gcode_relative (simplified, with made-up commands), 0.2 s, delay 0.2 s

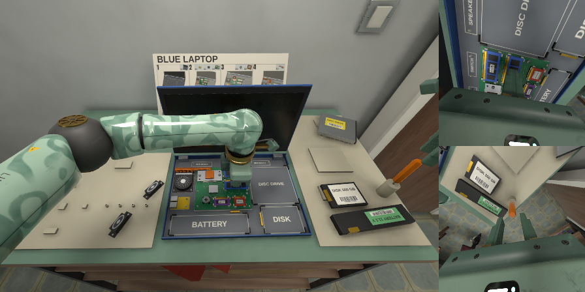R 423 -474 180, 0 -1 -100, 84 -55 0, 34. L 450 -53 29, 0 0 -100, -100 -2 0, 0. Base. Head -1 47. Camera 152 -1 508, 68 -1 -74, -1 -100 0

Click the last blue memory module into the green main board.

T2 G91 G1 X-0.1 Y0.1 Z-3.6
